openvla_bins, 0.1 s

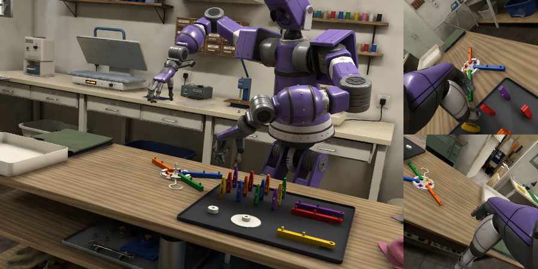R -167 -153 1843, -9 97 22, -55 13 -82, 96, tips 15 -12 123, 21 106 124, 4 106 125, -13 107 122. L 85 90 1389, -11 97 21, 79 21 -57, 38, tips 15 -20 124, 24 -73 126, 6 -73 125, -10 -40 66. Base. Camera 489, 9 -97 -22

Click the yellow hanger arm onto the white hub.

128 128 128 128 128 128 255 128 128 128 128 128 128 128 128 128 128 128 128 136 132 116 130 110 123 101 128 128 128 128 128 128 128 128 128 128 128 128 128 128 128
